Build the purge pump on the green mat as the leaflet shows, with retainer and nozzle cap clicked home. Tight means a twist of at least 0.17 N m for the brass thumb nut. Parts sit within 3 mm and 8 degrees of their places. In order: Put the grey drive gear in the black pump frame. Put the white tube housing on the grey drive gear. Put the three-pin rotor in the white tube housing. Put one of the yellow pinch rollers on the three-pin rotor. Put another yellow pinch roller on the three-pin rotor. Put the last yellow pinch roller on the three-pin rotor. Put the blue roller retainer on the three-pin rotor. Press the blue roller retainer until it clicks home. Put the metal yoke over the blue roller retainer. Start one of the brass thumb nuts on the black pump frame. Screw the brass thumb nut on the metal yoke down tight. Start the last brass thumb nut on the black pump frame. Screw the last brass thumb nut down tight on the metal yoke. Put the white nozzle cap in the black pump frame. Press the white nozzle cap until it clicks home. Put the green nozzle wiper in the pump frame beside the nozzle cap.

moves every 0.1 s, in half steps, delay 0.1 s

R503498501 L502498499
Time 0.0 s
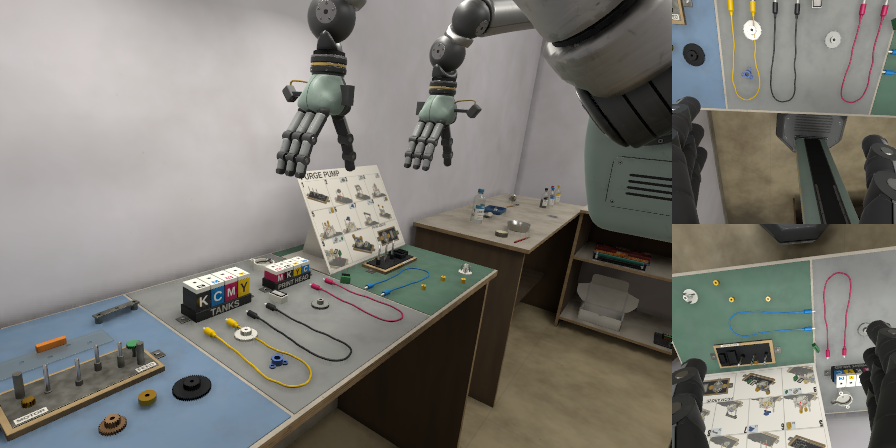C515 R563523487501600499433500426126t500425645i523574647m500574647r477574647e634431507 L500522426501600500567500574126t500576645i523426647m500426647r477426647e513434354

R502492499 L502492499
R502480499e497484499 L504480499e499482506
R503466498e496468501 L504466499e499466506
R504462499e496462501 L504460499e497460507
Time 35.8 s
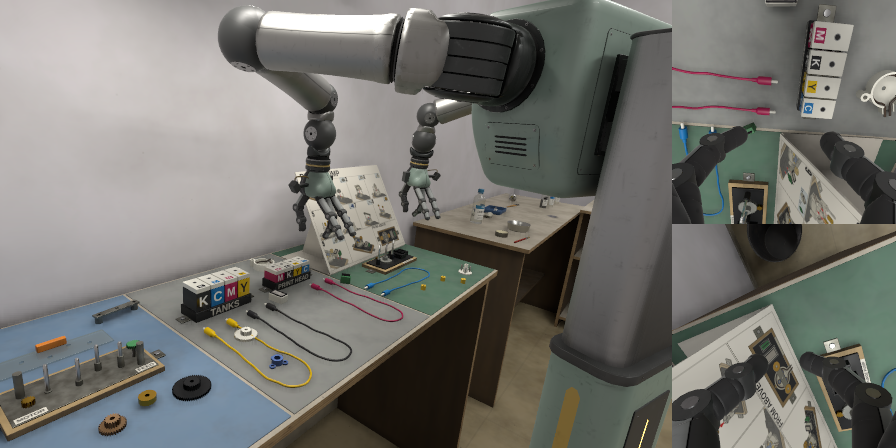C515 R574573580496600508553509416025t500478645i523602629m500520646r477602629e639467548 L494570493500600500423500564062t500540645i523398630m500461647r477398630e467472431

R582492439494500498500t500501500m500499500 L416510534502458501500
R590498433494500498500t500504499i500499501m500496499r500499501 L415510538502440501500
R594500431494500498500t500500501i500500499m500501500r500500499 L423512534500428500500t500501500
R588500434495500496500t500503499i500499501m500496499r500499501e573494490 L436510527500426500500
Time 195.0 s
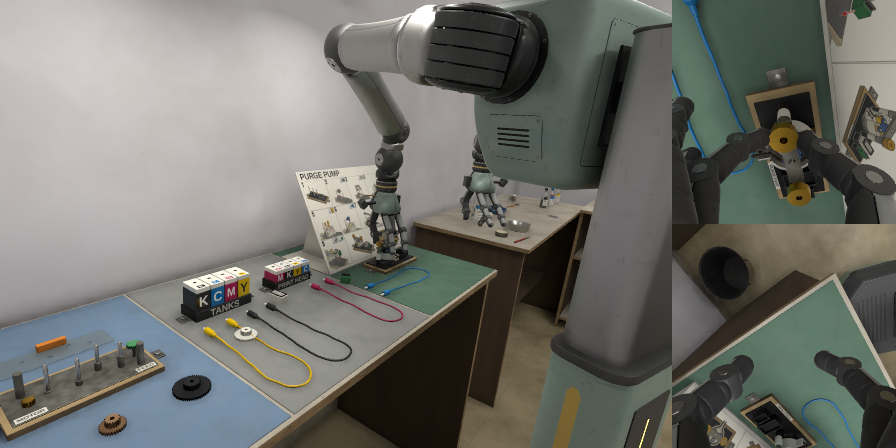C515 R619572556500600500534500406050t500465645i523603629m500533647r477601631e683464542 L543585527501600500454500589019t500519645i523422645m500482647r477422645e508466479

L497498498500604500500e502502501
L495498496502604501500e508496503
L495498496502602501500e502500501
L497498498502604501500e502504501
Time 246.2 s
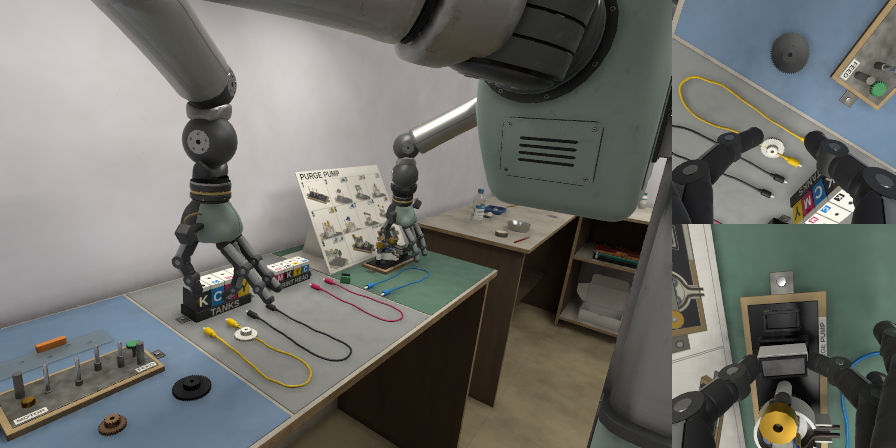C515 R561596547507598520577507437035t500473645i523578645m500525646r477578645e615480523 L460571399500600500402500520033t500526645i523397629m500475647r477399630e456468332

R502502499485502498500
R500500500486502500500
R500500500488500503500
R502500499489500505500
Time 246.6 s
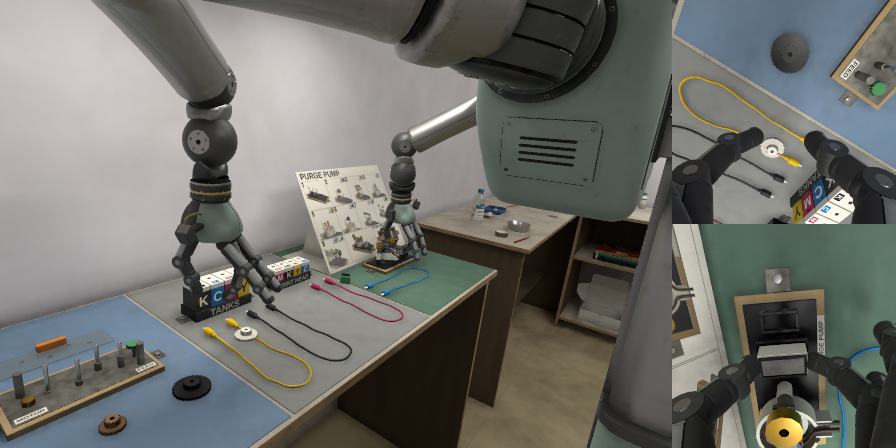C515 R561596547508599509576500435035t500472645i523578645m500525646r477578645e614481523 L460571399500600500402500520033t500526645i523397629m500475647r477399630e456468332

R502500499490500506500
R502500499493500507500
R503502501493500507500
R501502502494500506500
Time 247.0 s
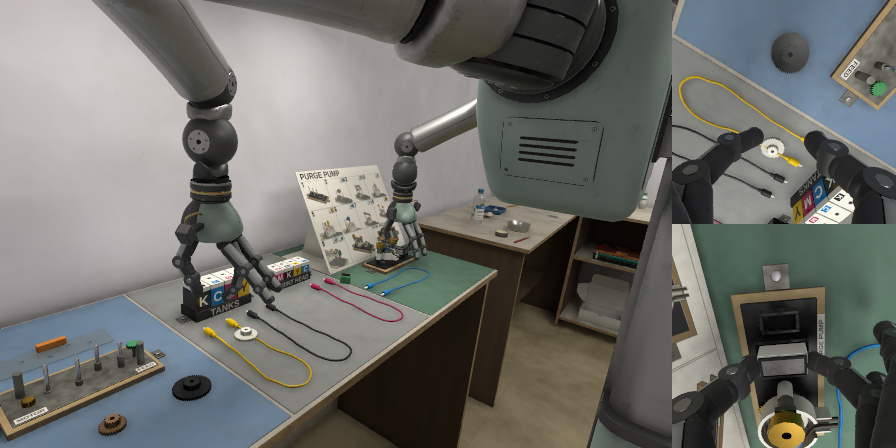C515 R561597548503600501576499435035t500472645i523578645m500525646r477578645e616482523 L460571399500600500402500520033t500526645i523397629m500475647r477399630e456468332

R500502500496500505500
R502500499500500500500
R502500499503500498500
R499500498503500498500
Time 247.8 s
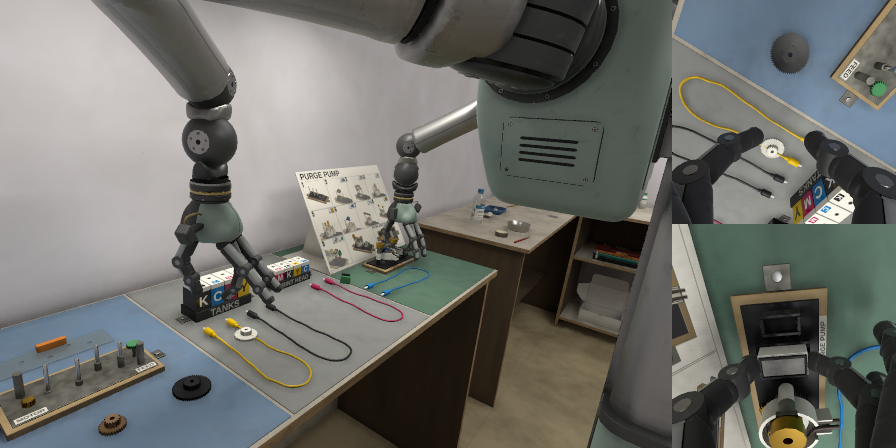C515 R561597548502600500576499435035t500473645i523578645m500525646r477578645e616482523 L460571399500600500402500520033t500526645i523397629m500475647r477399630e456468332

Rt500503499m500496499
Rt500499500m500501500
R502498499
Rt500499500
Rt500499500m500501500
R501496497t500497500m500502500
R501488497t500497500m500502500
R499480498499500503500i500502499m500502500r500502499
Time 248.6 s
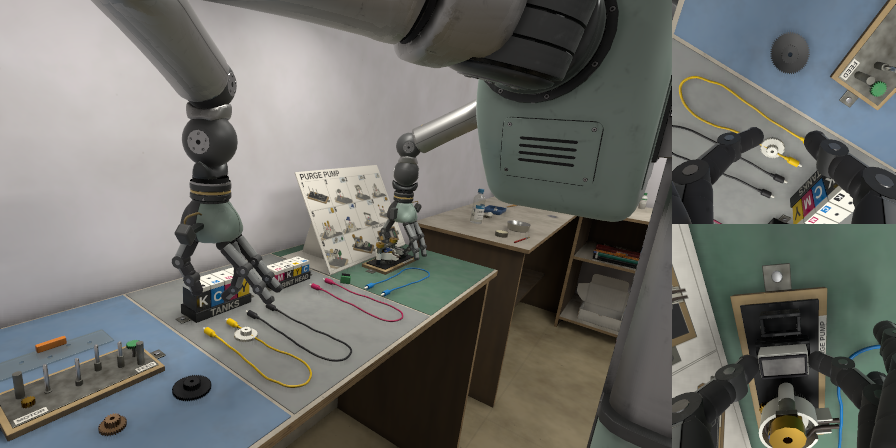C515 R561597548502600500576499435041t500470645i523578645m500528647r477578645e616482523 L460571399500600500402500520033t500526645i523397629m500475647r477399630e456468332

R499478498t500499500i500513493r500512494
R502482499499498503500i500516491r500514492
R503490498i500516490r500514492
R502496499500500500500i500513491r500513491
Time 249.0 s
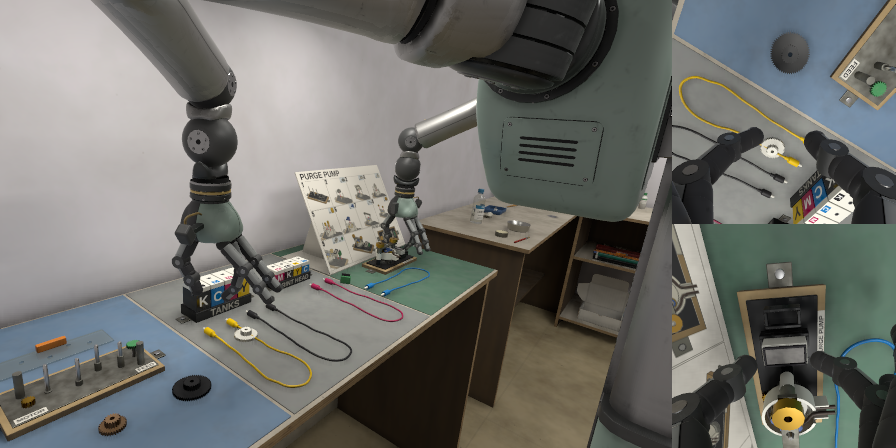C515 R561593548500600500577500436043t500468645i523590639m500529647r477589639e619480523 L460571399500600500402500520033t500526645i523397629m500475647r477399630e456468332

Ri500509493r500511492
R501498497i500506495r500507494
Rt500501500m500498500r500504496
Rt500505500i500502498m500495500
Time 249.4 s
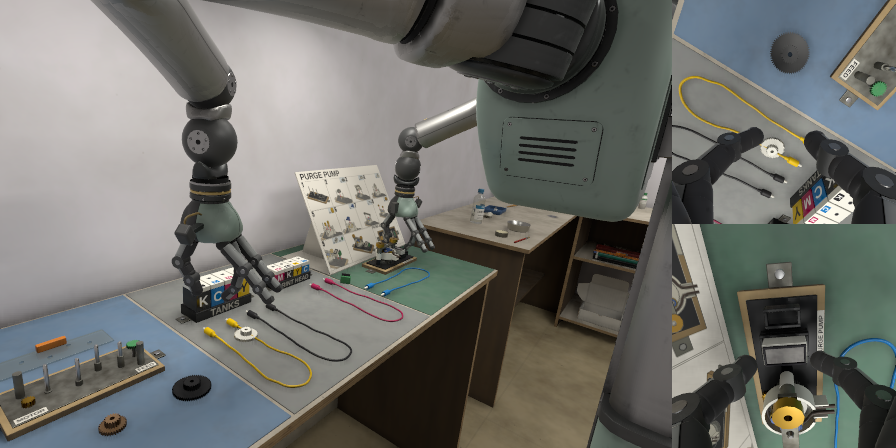C515 R561593548500600500577500436043t500468645i523601630m500529647r477601631e619480523 L460571399500600500402500520033t500526645i523397629m500475647r477399630e456468332

R502496499m500495500
Rt500505500m500495500
Rt500505500m500495500
Rt500505500m500495500
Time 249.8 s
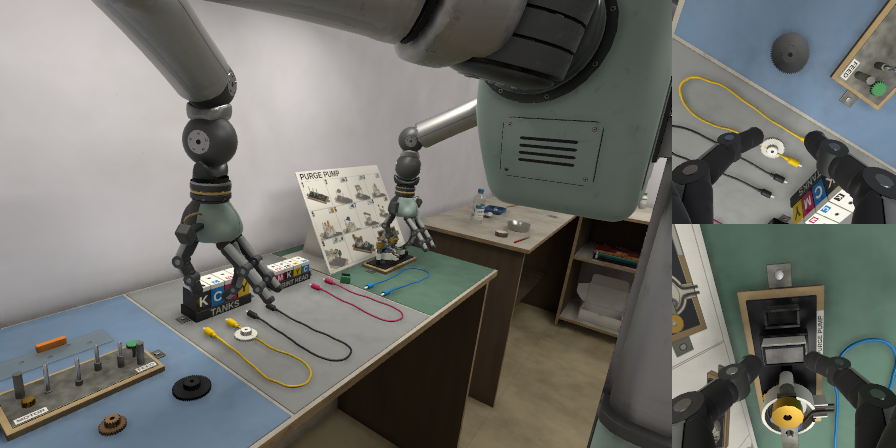C515 R561593548500600500577500436032t500474645i523603629m500523647r477602629e619480523 L460571399500600500402500520033t500526645i523397629m500475647r477399630e456468332

R501498497t500505500m500495500
Rt500504500m500495500
Rt500504500m500495500
Rt500504500m500495500
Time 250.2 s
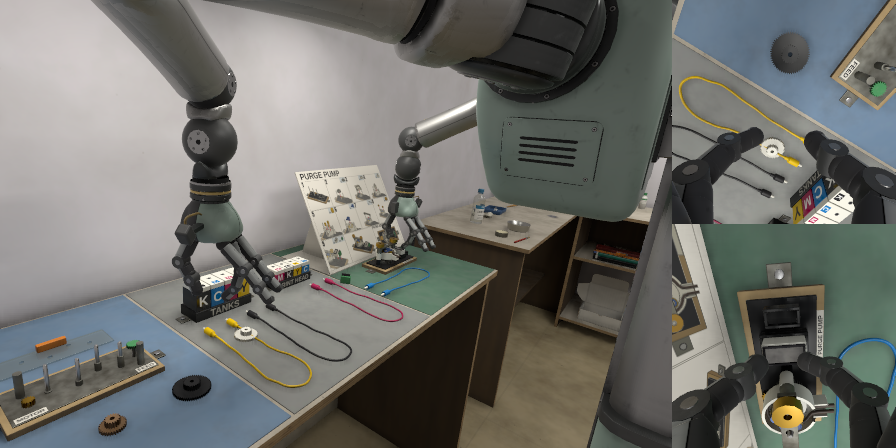C515 R561593548500600500577500436022t500478645i523603629m500518647r477602629e619480523 L460571399500600500402500520033t500526645i523397629m500475647r477399630e456468332

Rt500504500m500495500
Rt500504500m500495500
Rt500504500m500495500
R502502499t500504500m500495500
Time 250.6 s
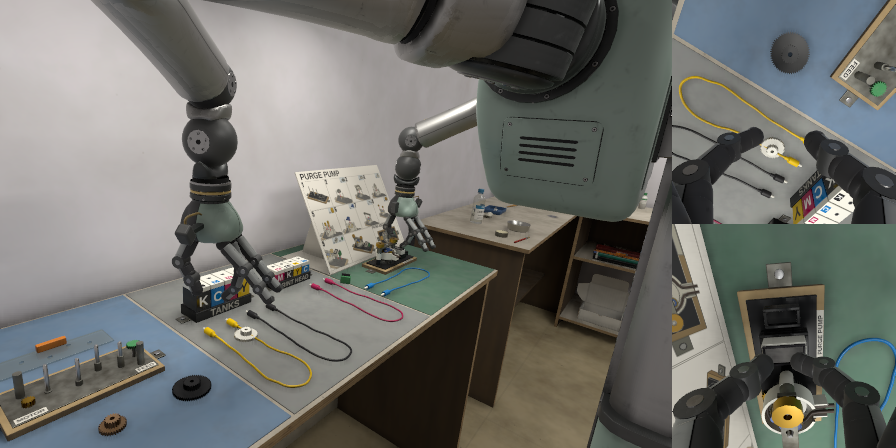C515 R561593548500600500577500436012t500483645i523603629m500512647r477602629e619480523 L460571399500600500402500520033t500526645i523397629m500475647r477399630e456468332

R502506499t500504500m500495500
R501510497t500504500m500495500
R502512496t500504500m500495500
R502514499t500504500
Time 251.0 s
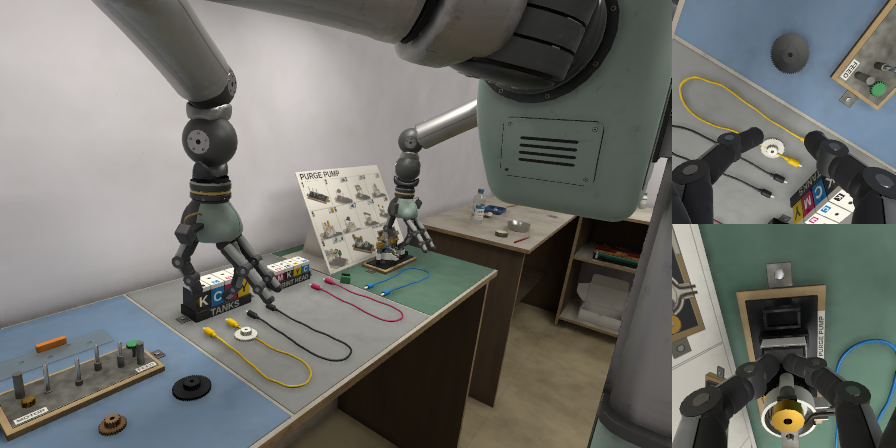C515 R561594548500600500577500436001t500487644i523603629m500506646r477602629e618481523 L460571398500600500402500520033t500526645i523397629m500475647r477399630e456468332

R502518499
R503522498t500504500
R503526498
R501502502500500500500t500504501
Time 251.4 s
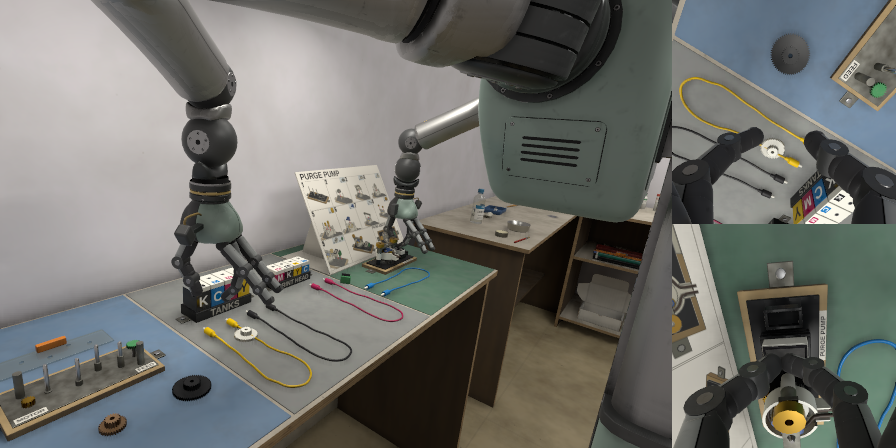C515 R561594548500600501576501436000t500490644i523603629m500505646r477602629e618481523 L460571398500600500402500520033t500526645i523397629m500475647r477399630e456468333

R502502499
Rt500501500
R505504497t500503498i500497503m500493497r500498502
Ri500494505r500496503
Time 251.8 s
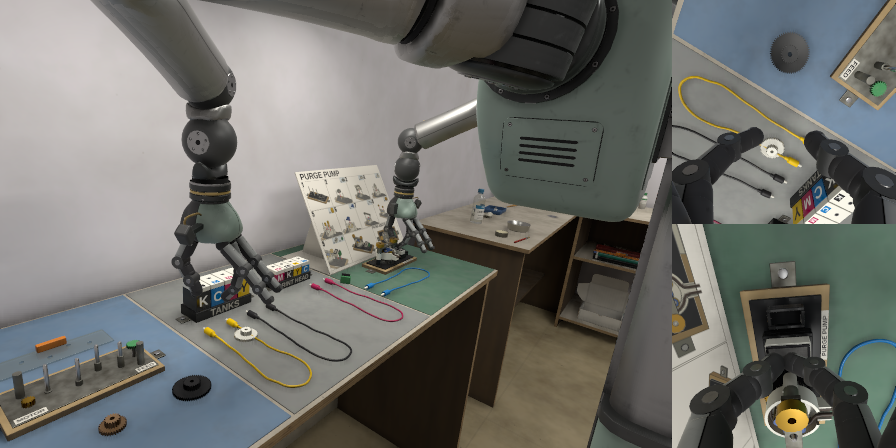C515 R560594548500600501577501436000t500491645i523603629m500506647r477602629e618481523 L460571399500600500402500520033t500526645i523397629m500475647r477399630e456468333

Ri500494505r500495504
Rr500495504
R504500495499500498500t500501499i500499501m500497498r500498502
R504494495t500492500i500502498m500508500r500502499
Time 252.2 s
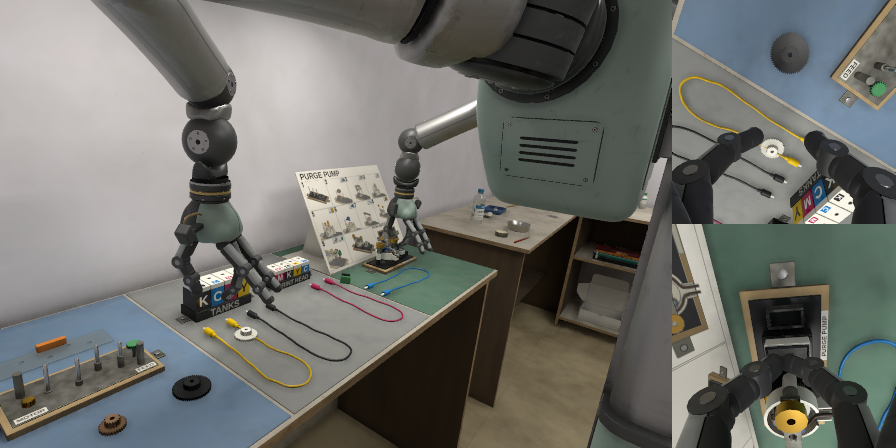C515 R560594548500600501577501436000t500491645i523597634m500505646r477597633e619481523 L460571398500600500402500520033t500526645i523397629m500475647r477399630e456468332

R502490496t500483500i500505496m500519500r500505496
R503486498t500482500i500505495m500521500r500505496
R503478498m500515500
R501466497
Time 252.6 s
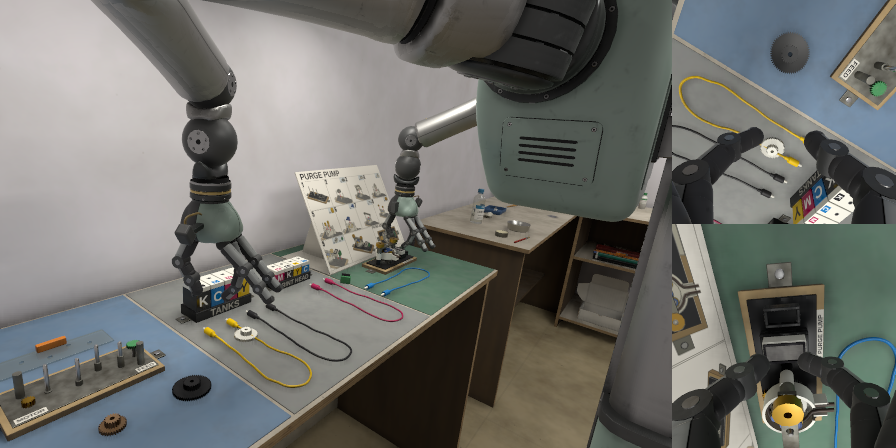C515 R561591548500600500577500436031t500475645i523600631m500524646r477603629e620479523 L460571399500600500402500520033t500526645i523397629m500475647r477399630e456468332

R495446492500498500500i500504496
R489428483500496500500i500504496
R470434460500488500500
R449462431499480498500
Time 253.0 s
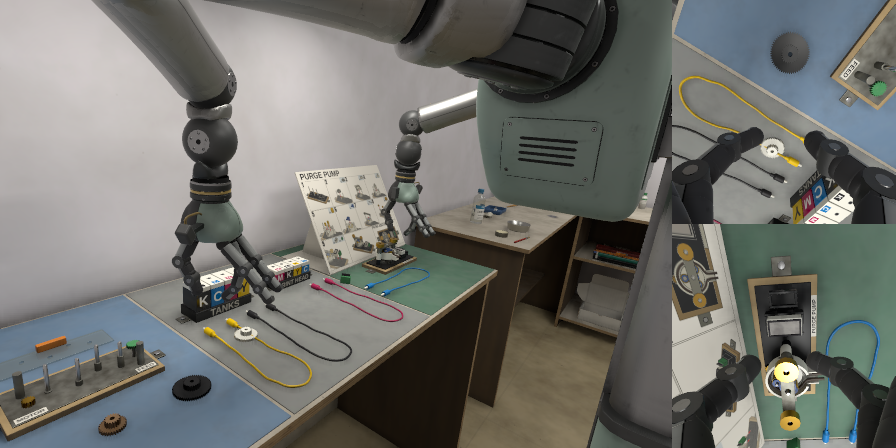C515 R559580546500600501578501438037t500472645i523599632m500526646r477603629e622476523 L460571399500600500402500520033t500526645i523397629m500475647r477399630e456468332

R433486414499476498500e443492501
R427496409500474500500e435492499
R429498410500474500500i500504496e431494496
R430500409499472498500e418498491
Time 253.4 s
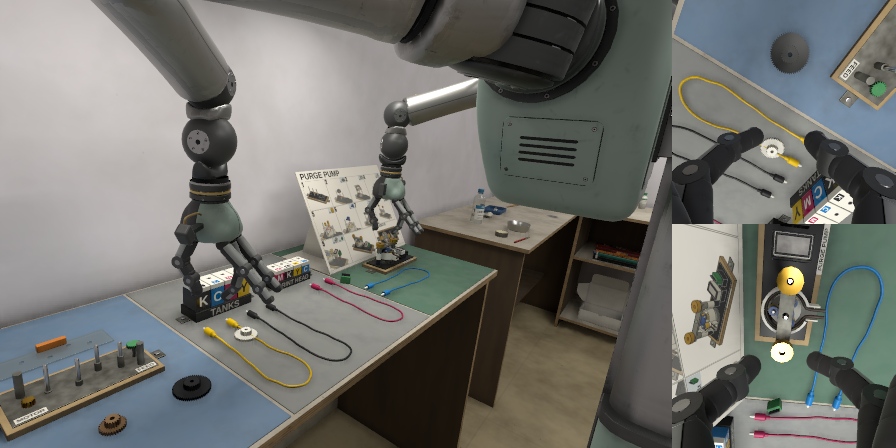C515 R544577527500600500588500453037t500472645i523599633m500527646r477603629e613473523 L459571399500600500402500520033t500526645i523397629m500475647r477399630e456468332

R432500408499474498500
R430498409500474500500i500504496
R432504413498474501500
R435516416498474501500
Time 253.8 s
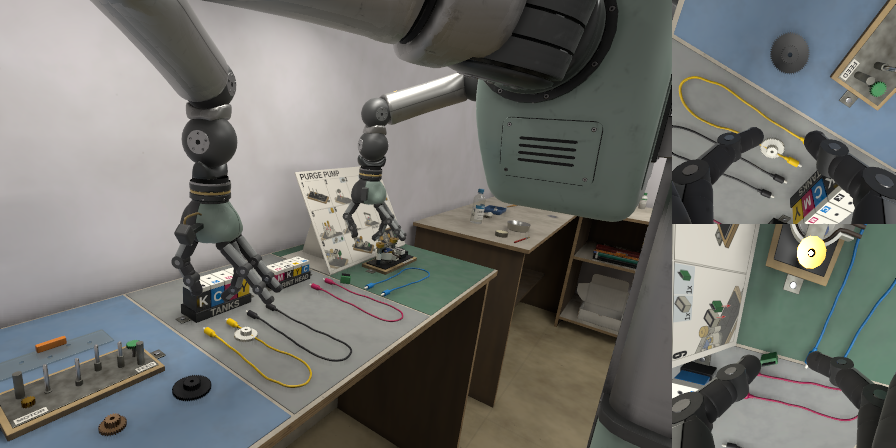C515 R528577508501600500596499472037t500472645i523598633m500527646r477603629e595473520 L460571398500600500402500520033t500526645i523397629m500475647r477399630e456468332

R452540436500482500500i500504496
R473564465500490500500
R492566488
R502548499
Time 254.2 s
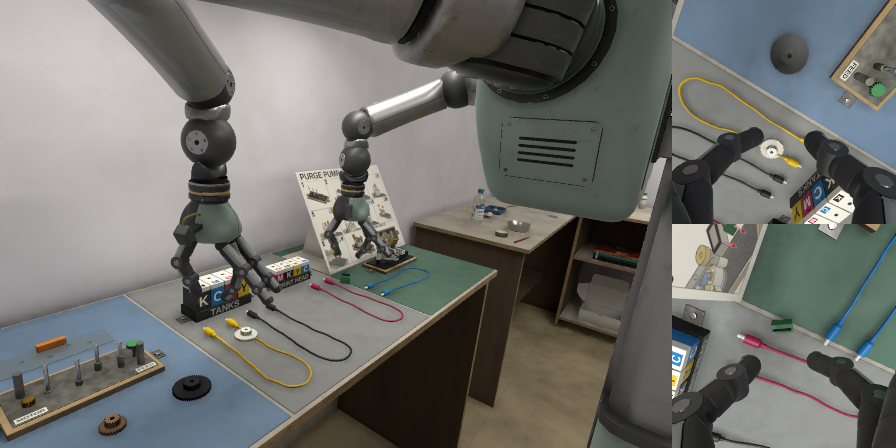C515 R519589496502600500599498483037t500472645i523598633m500527646r477603629e580480515 L459571398500600500402500520033t500526645i523397629m500475647r477399630e456468332

R504526502i500504496
hold
Ri500506494
R502498499
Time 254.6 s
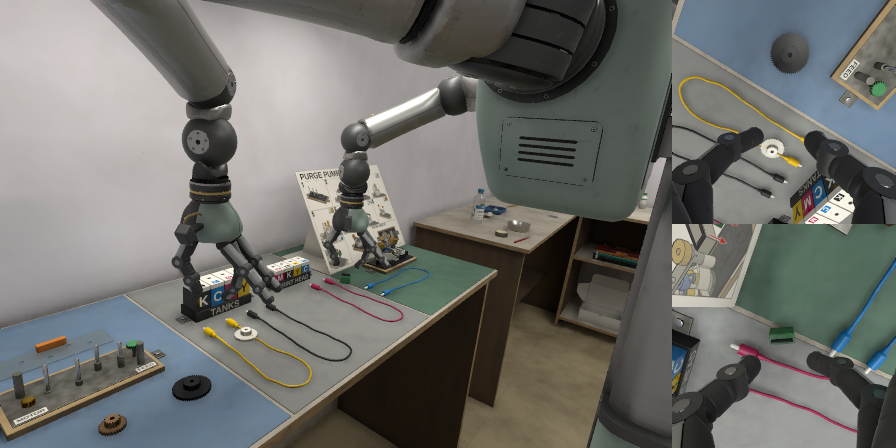C515 R519593496501600500599499483037t500472645i523598633m500527646r477603629e580482515 L460571398500600500402500520033t500526645i523397629m500475647r477399630e456468332

hold
Ri500504496
hold
R506500501
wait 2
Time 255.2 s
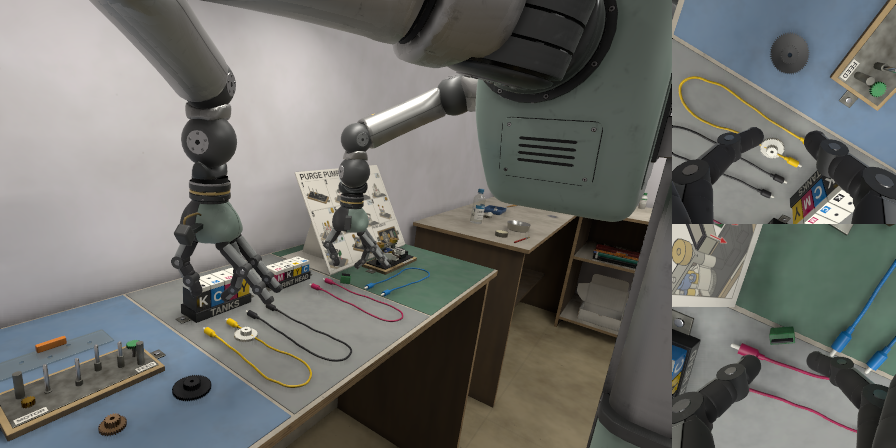C515 R519593497501600500599499483037t500472645i523599633m500527646r477603629e580483515 L459571398500600500402500520033t500526645i523397629m500475647r477399630e456468332

R502500499i500504496
R500510504501500502500e493504497
R499522510e495508496
R501528509501500502500e495516496
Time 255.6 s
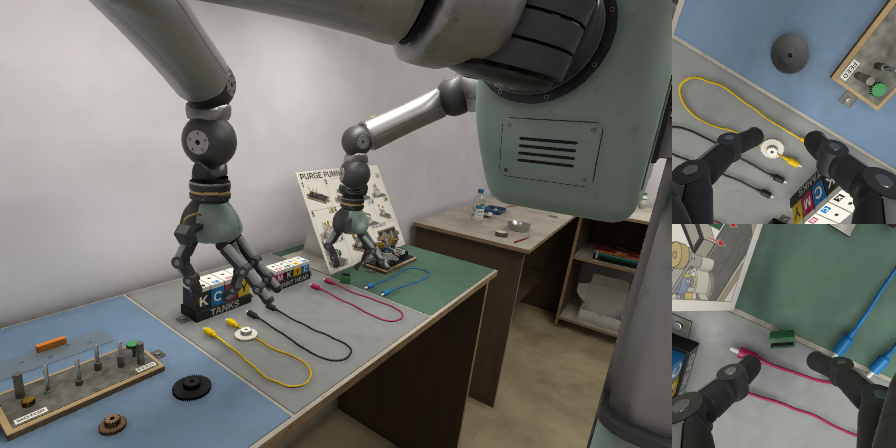C515 R519595497501600500599499483037t500472645i523598633m500527646r477603629e580483515 L459571398500600500402500520033t500526645i523397629m500475647r477399630e456468332

R501530502i500504496e494518494
R502526499
R502522499
hold
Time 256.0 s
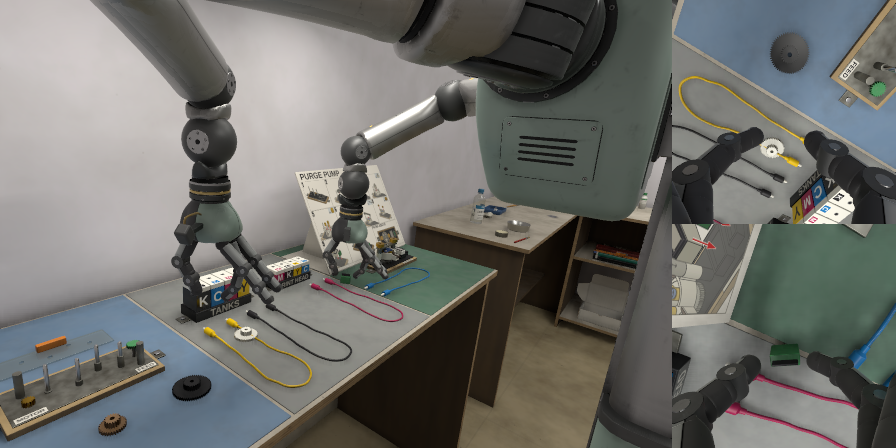C515 R519601498500600500599500483037t500472645i523598633m500527646r477603629e579486514 L459571398500600500402500520033t500526645i523397629m500475647r477399630e456468332

R503502501i500504496
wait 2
R503500501t500501500i500505496m500499500
R503500501498502501500t500505500m500496500
Rt500508500m500492500
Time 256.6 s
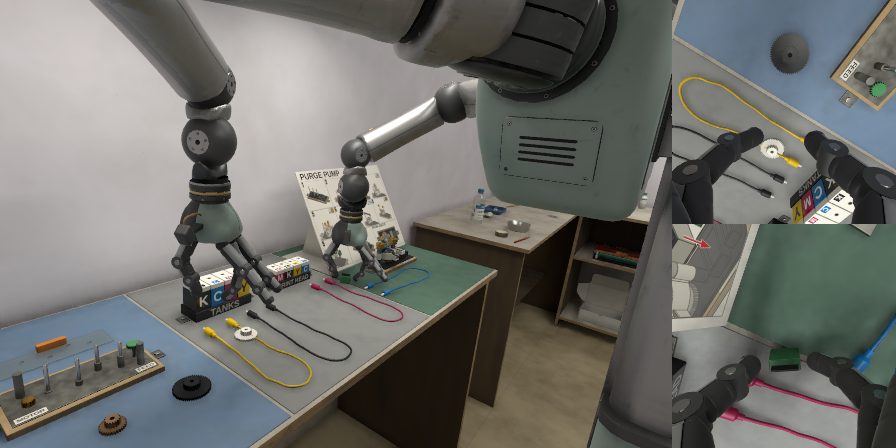C515 R519602498500600500599500483037t500472645i523599632m500526646r477603629e579487514 L459571398500600500402500520033t500526645i523397629m500475647r477399630e456468332

hold
R503500498t500503499i500501499m500495499r500499501
Rt500500501i500501499m500500501r500499500
Rt500502499m500496499
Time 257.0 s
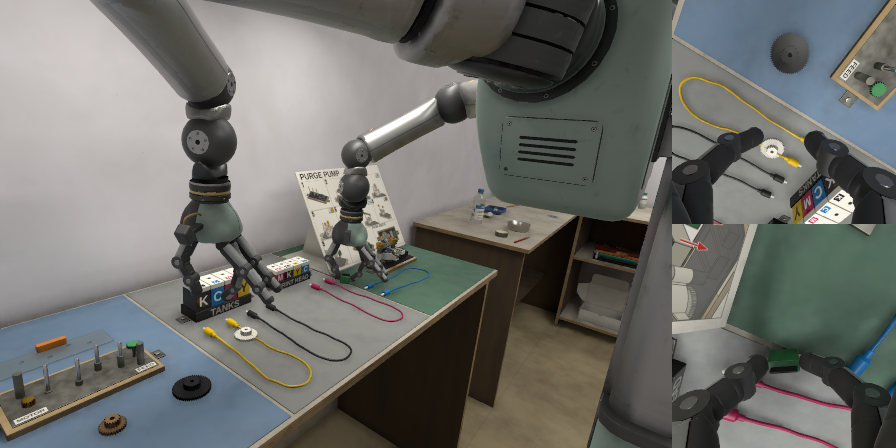C515 R519602498500600500598500482024t500478645i523601630m500520646r477603629e579487514 L459571398500600500402500520033t500526645i523397629m500475647r477399630e456468332

Rt500507498i500499501m500490497r500498502
Rt500512496i500496504m500483493r500496503
Ri500493506m500484494r500495504
R502494499i500493506m500484494r500493505
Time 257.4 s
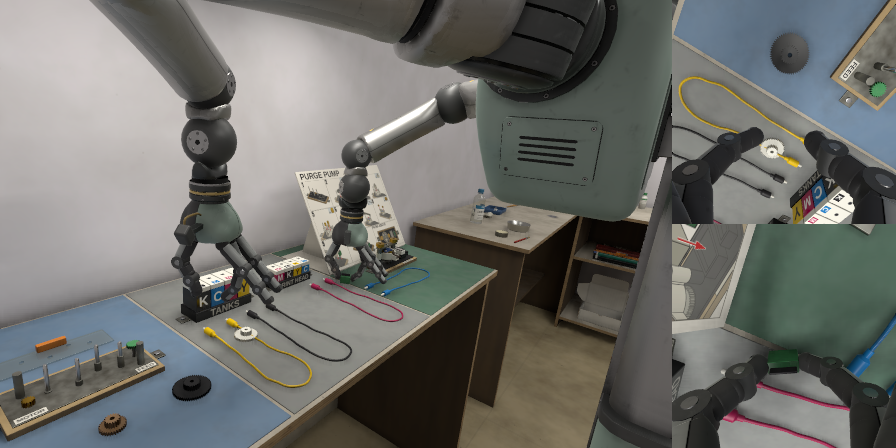C515 R519602498500600500598500482021t500479644i523599632m500518646r477598633e579488514 L459571398500600500402500520033t500526645i523397629m500475647r477399630e456468332

R502478499i500494505r500493505
R502458499i500495504r500493504
R503432501r500493504
R505410504503500501500i500497502r500493504
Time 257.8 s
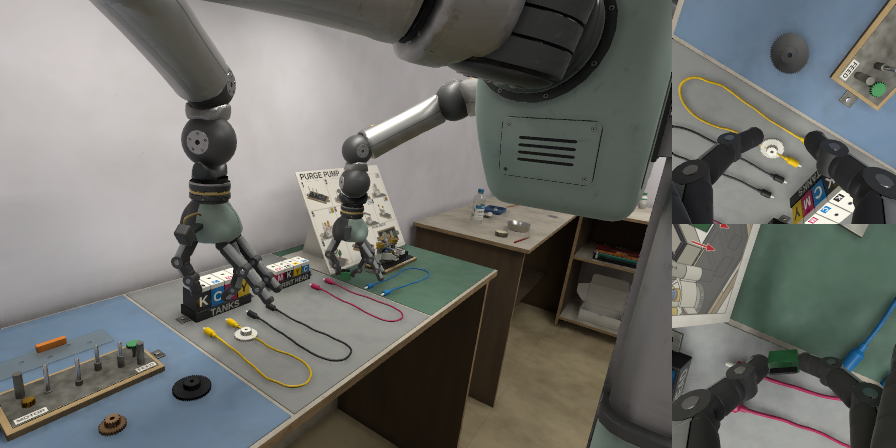C515 R519596498500600499598500482021t500479644i523591639m500518646r477588640e581483515 L459571398500600500402500520033t500526645i523397629m500475647r477399630e456468332

R518402517504504500500r500493504
R534412535507510500500
R555446560512516500500e551460517
R571482578516522499500
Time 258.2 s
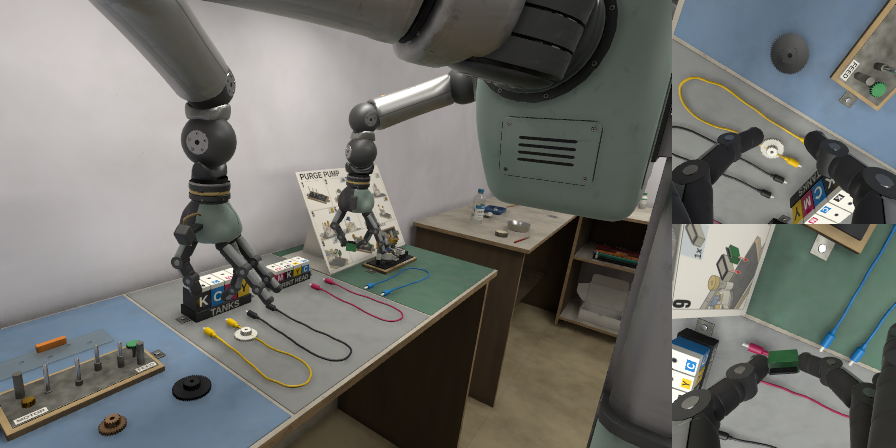C515 R523578502499600503598501479021t500479644i523587641m500518646r477582644e587474518 L459571398500600500402500520033t500526645i523397629m500475647r477399630e456468332

R579498587519524500500r500498501
R578500588519524500500
R578500588519524500500
R578498588519524500500
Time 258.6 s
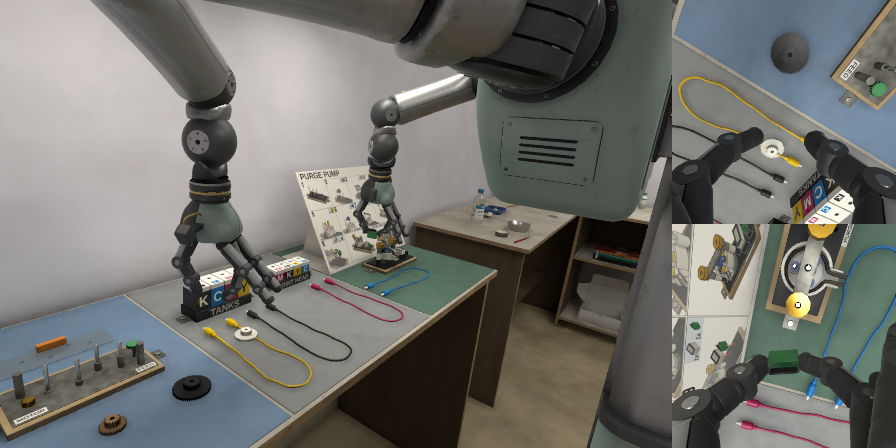C515 R538576521501599516593505463021t500479644i523587641m500518646r477580645e602471522 L460571399500600500402500520033t500526645i523397629m500475647r477399630e456468332

R577498586520524502500e555498505
R575502585520524502500
R574514583519522500500
R567530576516520499500
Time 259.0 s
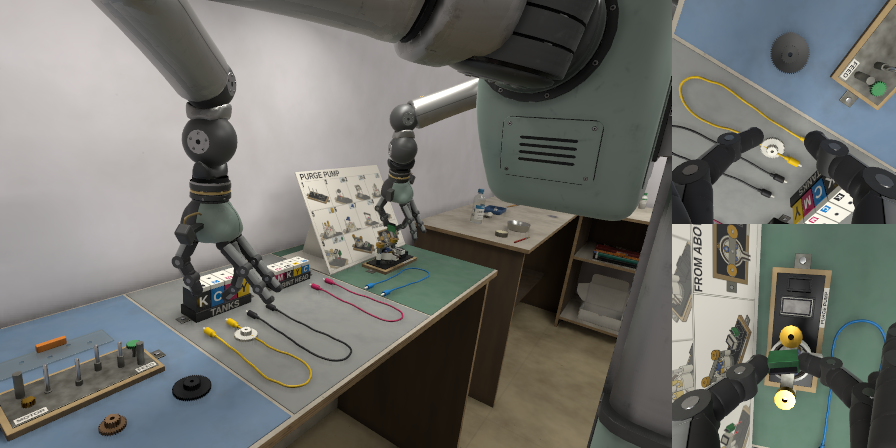C515 R555576541505595530585512448021t500479644i523587642m500518646r477580645e616471523 L460571399500600500402500520033t500526645i523397629m500475647r477399630e456468332

R543554549512514500500
R517572520
R504564502
R501542497
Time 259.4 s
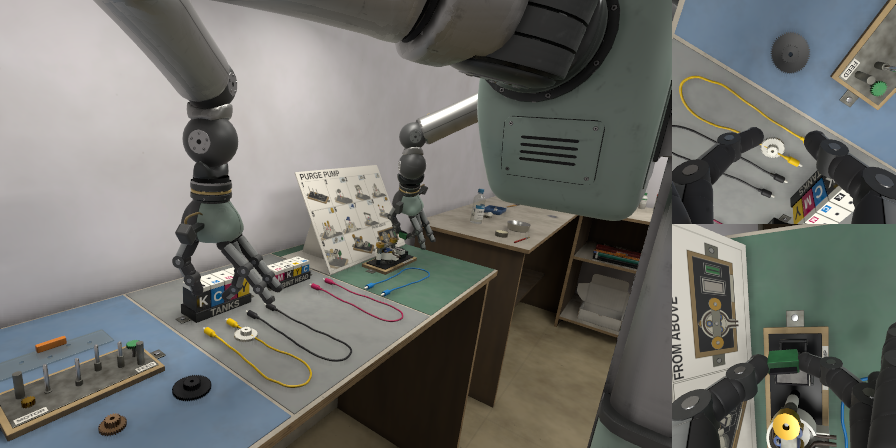C515 R565588552509593537579516441021t500479644i523587642m500518646r477579645e619477523 L460571399500600500402500520033t500526645i523397629m500475647r477399630e456468332

R500520496501500502500e487504501
Re488496500
hold
hold
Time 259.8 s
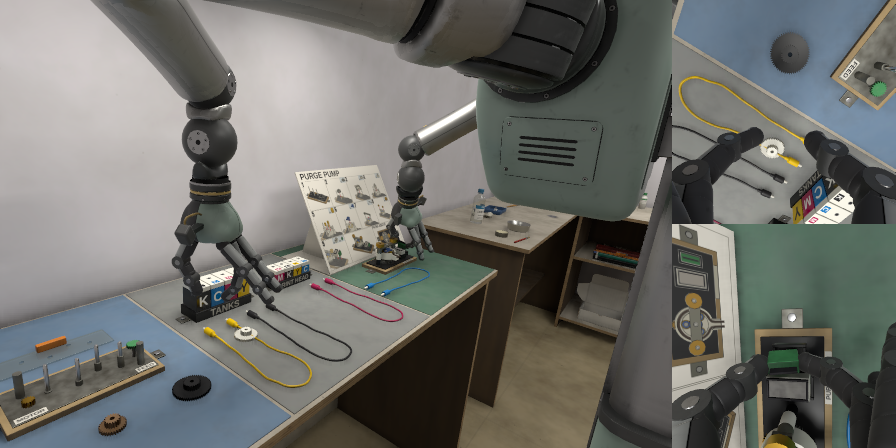C515 R565594552508592537579517441021t500479644i523587642m500518646r477579645e617479523 L460571399500600500402500520033t500526645i523397629m500475647r477399630e456468332

hold
hold
R501498497
hold
hold
R501498497
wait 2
R502500499
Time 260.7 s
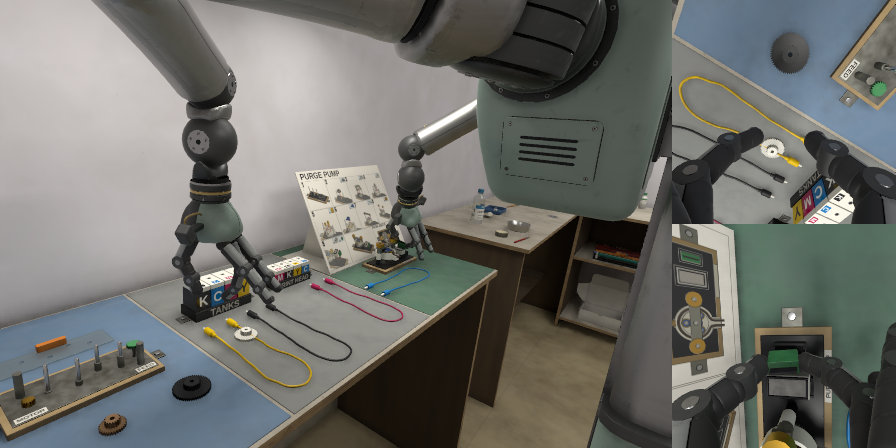C515 R565594552508593537579517441021t500479644i523587642m500518646r477579645e617479523 L460571399500600500402500520033t500526645i523397629m500475647r477399630e456468332

R503504498
R503508498499500498500
R503506498
R502504499
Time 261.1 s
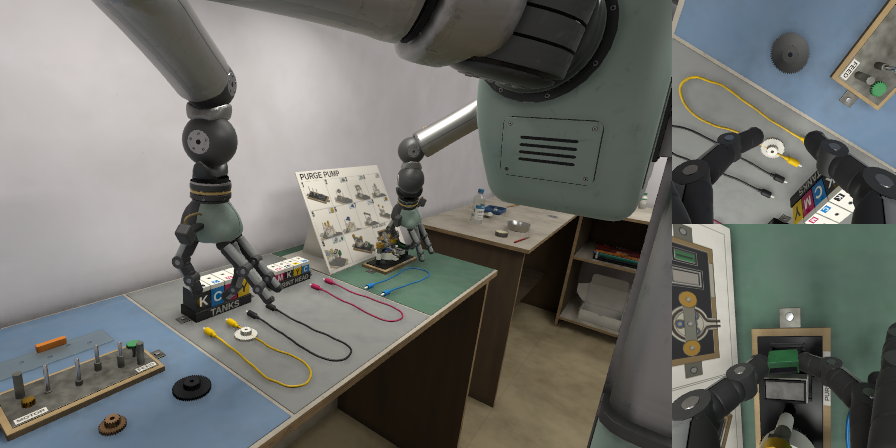C515 R565595552509593537579516441021t500479644i523587642m500518646r477579645e617480523 L460571399500600500402500520033t500526645i523397629m500475647r477399630e456468332

hold
R501500494
R503500493498500501500
R502500496494500502500
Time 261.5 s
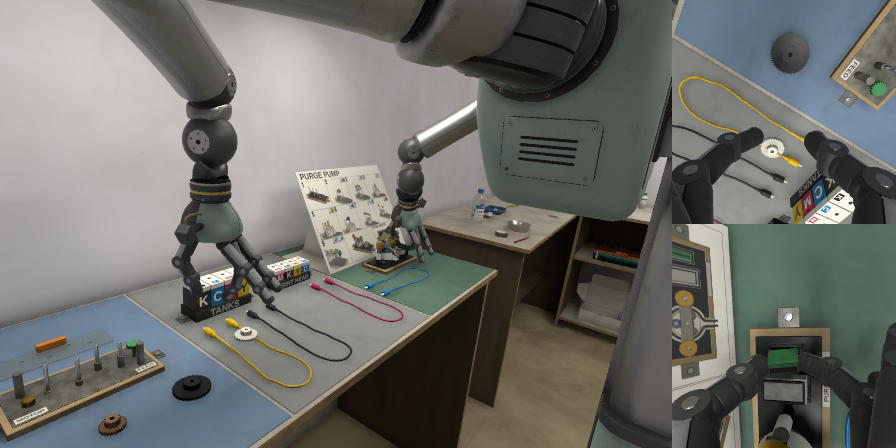C515 R566596552509593536579516441021t500479644i523587642m500518646r477579645e617480523 L460571399500600500402500520033t500526645i523397629m500475647r477399630e456468332

R501498497487502501500
R500498500481504500500
R501500502477504498500
R501500502476504499500
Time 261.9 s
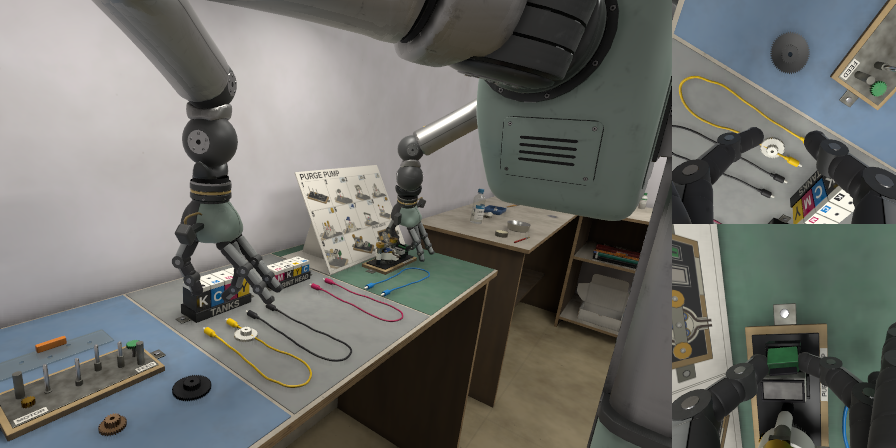C515 R566596552509597524577508437021t500479644i523587642m500518646r477579645e616480523 L460571399500600500402500520033t500526645i523397629m500475647r477399630e456468332

R501500502477504501500
R501502502479502504500
R503502501481500507500
R504500502483500511500
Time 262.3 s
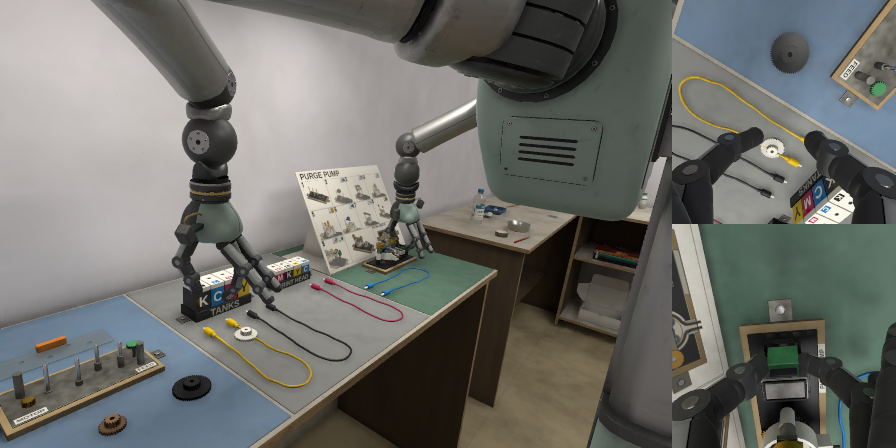C515 R565596553508599510576500435021t500479644i523587642m500518646r477579645e616481523 L460571399500600500402500520033t500526645i523397629m500475647r477399630e456468332

R504502502486500511500
R504502502487500513500
R505504504489500512500
R505504504493500507500
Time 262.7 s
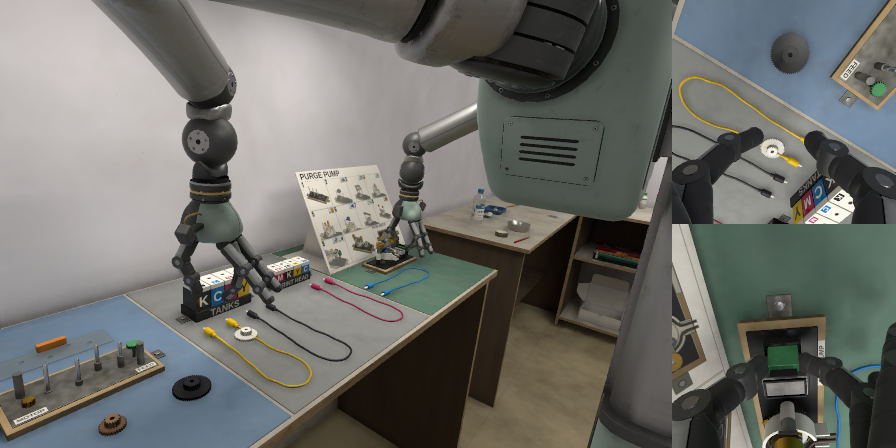C515 R566596553498600498576500435021t500480644i523587642m500518646r477579645e620482523 L460571398500600500402500520033t500526645i523397629m500475647r477399630e456468332

R502498499502500499500
hold
hold
hold
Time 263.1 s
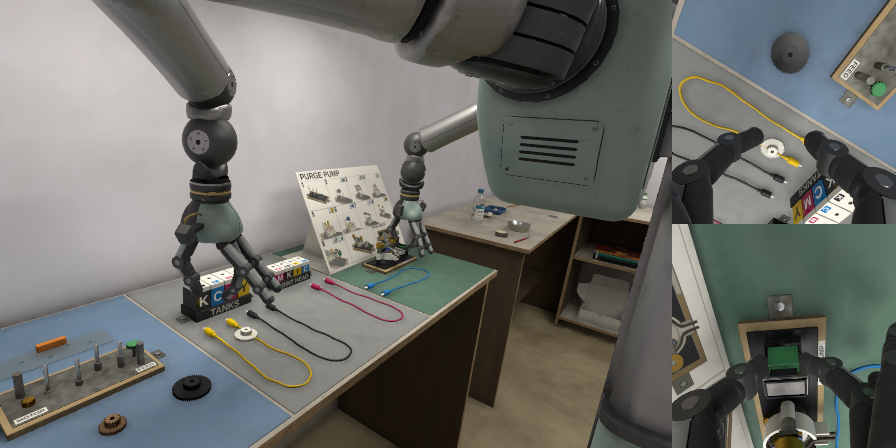C515 R566596553499600498576500435021t500479644i523587642m500518646r477579645e620482523 L460571399500600500402500520033t500526645i523397629m500475647r477399630e456468333

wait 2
Rt500509497m500488496
R501498497t500503499i500501500m500495499
Rt500499500m500500501
Rm500501500
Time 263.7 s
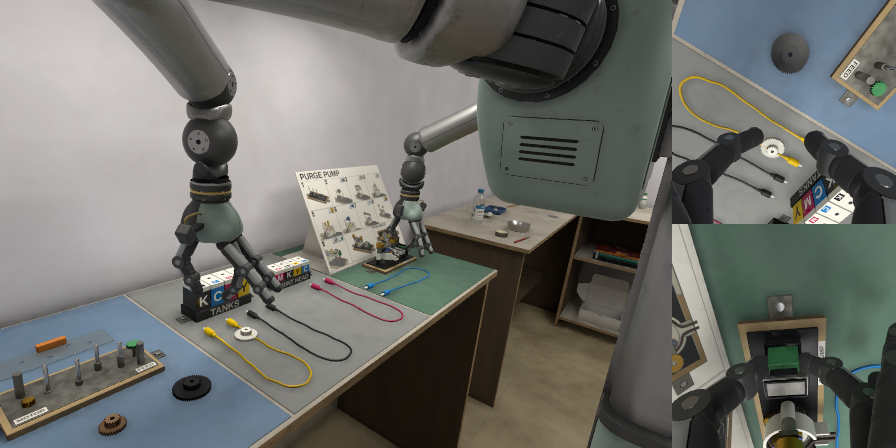C515 R566596553499600498576500435021t500479644i523587641m500518646r477579645e620481523 L460571399500600500402500520033t500526645i523397629m500475647r477399630e456468332

R501498497t500499500
R501496497t500499500m500501499
R500490500t500497500m500502500
R500484500502500499500t500495500m500504500
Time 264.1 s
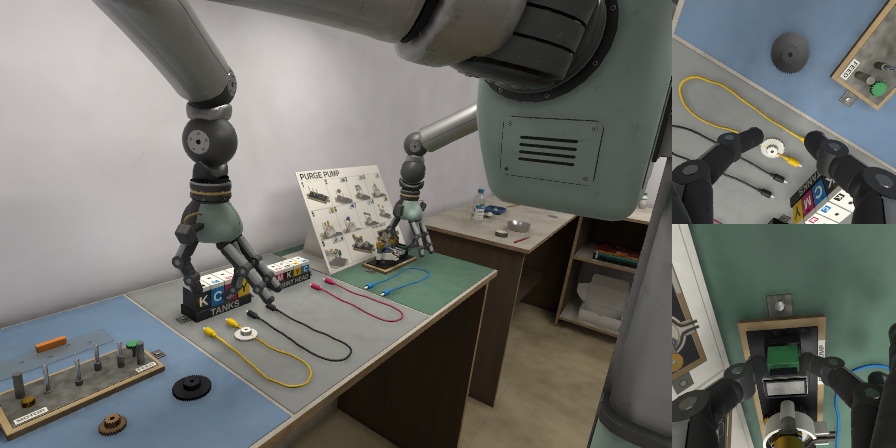C515 R566596553499600498576500436025t500477644i523587641m500520646r477579645e620481523 L460571399500600500402500520033t500526645i523397629m500475647r477399630e456468332

R502482499503500498500t500496500m500504500r500503499
R502484499i500508494m500504500r500513493
Ri500511492r500513492
R502496499i500511492r500510493
